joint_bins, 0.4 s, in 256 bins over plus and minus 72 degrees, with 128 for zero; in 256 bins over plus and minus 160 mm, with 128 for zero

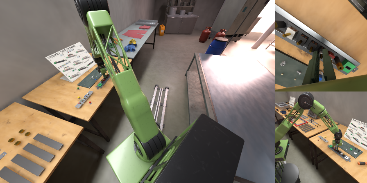R joints 10 41 105 0 34 90, 834 -134 29, 0 0 -100, -98 18 0, 11. Torso joints 556. Base. Camera -2 141 676, 50 -46 -74, -68 -74 0

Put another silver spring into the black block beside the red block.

128 128 128 128 128 128 54 128 128 128 128
